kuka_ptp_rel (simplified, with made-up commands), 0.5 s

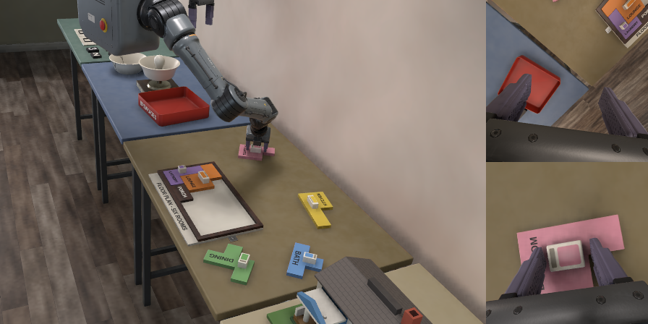R joints 13 51 -40 88 -42 -17 -139, 457 -295 33, 33 35 -88, 72 -69 0, 62. L joints 131 10 -97 114 -65 37 -51, 321 -47 503, -4 -8 -100, -96 -29 6, 94. Torso joints 671. Base. Camera -896 -1687 1091, 58 63 -51, 77 -64 9

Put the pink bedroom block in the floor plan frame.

R: PTP_REL {A1 0.14, A2 -0.30, A3 -0.18, A4 -0.41, A5 0.07, A6 0.03, A7 -0.24}
R: GRIP(4.3)
